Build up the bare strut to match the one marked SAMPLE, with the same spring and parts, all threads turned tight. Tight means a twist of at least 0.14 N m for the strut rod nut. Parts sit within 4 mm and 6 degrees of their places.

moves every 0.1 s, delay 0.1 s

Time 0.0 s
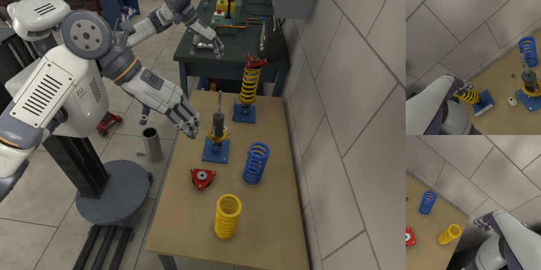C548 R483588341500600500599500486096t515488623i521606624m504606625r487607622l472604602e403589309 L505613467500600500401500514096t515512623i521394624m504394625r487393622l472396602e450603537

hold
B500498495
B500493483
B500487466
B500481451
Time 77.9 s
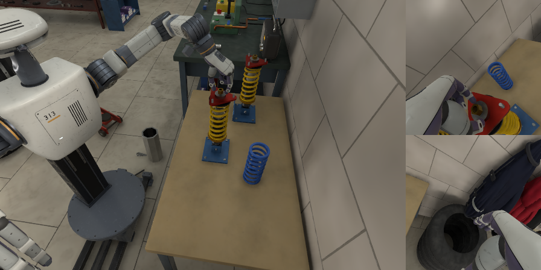C548 R434588279500600500586500449096t515488623i521606624m504606625r487607622l472604602e347589280 L518623424499600500404500528019t515477624i515429626m507457574r490460566l478460559e461597504

L500500500501441500500
L500500500501441500500e511470451
L500501499501441501500
L500500499501441501500e510479447
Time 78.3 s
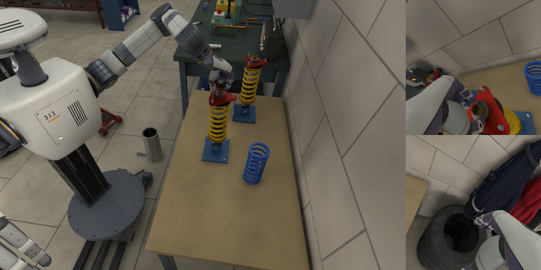C548 R434588279500600500586500449096t515488623i521606624m504606625r487607622l472604602e347589280 L518623424500600499411500454019t515477624i515429626m507457574r490460566l478460559e465585489

L500500500501445501500e507482450
L500500500501463500500
L500500500501482500500
hold
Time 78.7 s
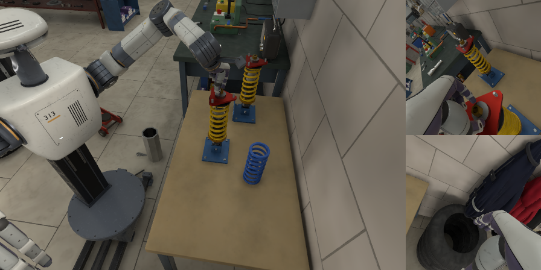C548 R434588278500600500586500449096t515488623i521606624m504606625r487607622l472604602e347589280 L518622423501600500461500408019t515477624i515429626m507457574r490460566l478460559e468578472

hold
hold
L500500500500502500500t500495500i500507500
L500500500500504500500
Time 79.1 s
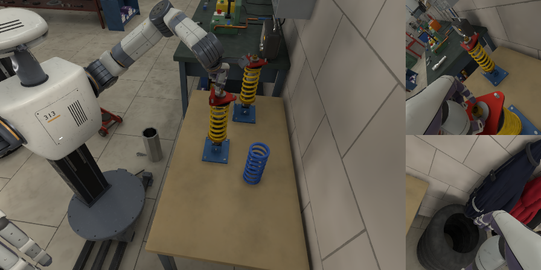C548 R434588279500600500586500449096t515488623i521606624m504606625r487607622l472604602e347589280 L518623424501600500465500406019t515477624i515429626m507457574r490460566l478460559e468578471

L499500500500506500500t499495500i500507500
L499500500500507501500t500496500i501507500
L500500500500507501500t500496500i501507500e497497504
L500500500500506500500t500496500i500502499
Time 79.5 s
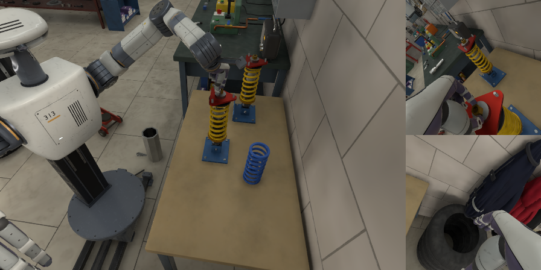C548 R434588279500600500586500449096t515488623i521606624m504606625r487607622l472604602e347589280 L518623424500600500459500409009t515471624i515437626m507457574r490460566l478460559e468579473

L500500499500505500500t500499500i500505499
L500500499500507500500t501491497i502513496m500500499r500500499l501500499
L500500500500522500500t502483494i504522492m500500497r500500497l501500498
L500500500499541500500t502478492i505527489l501500497
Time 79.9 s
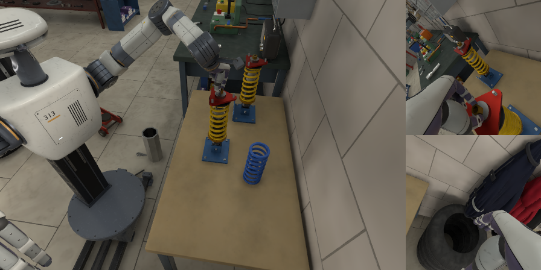C548 R434588279500600500586500449096t515488623i521606624m504606625r487607622l472604602e347589280 L518623424500600500452500413006t515469624i515439626m507457574r490460566l479460559e467578474

L500500500499554500500m500500497r500500497e490516547
L500500500500556500500m500500497r500500497l500500498
L499500499500556500500m500500497r500500497l500500498
L499500499500557500500i505525490m500500497r500500497l500500498e490531544
